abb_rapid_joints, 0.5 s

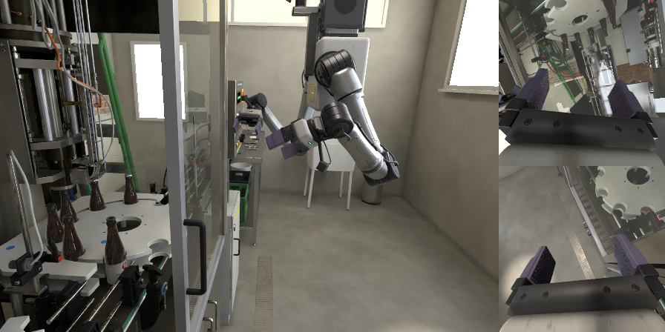R joints 7 -2 -26 131 35 -97 150, 367 27 1348, 23 73 -64, 96 -28 2, 94. L joints -27 15 68 133 83 -84 111, 237 502 1375, 84 -22 -50, 46 77 43, 94. Torso joints 745. Base. Camera 275 1327 1555, 5 -96 -28, -100 -6 3
T_ROB_R: MoveAbsJ [7.0,-2.1,-25.7,131.3,35.1,-97.3,150.0], vmax, fine, tool0;
T_ROB_R: g_MoveTo 94.0;
T_ROB_L: MoveAbsJ [-26.8,14.7,67.6,132.7,83.1,-84.0,111.0], vmax, fine, tool0;
T_ROB_L: g_MoveTo 94.0;
Set_torso [745.4];
Set_base [0.0,0.0,0.0];

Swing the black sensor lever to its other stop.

T_ROB_R: MoveAbsJ [7.0,-2.2,-25.8,131.3,35.0,-97.2,150.0], vmax, fine, tool0;
T_ROB_L: MoveAbsJ [-26.8,14.8,67.7,132.7,83.2,-84.0,111.0], vmax, fine, tool0;
Set_base [0.0,19.4,-1.1];
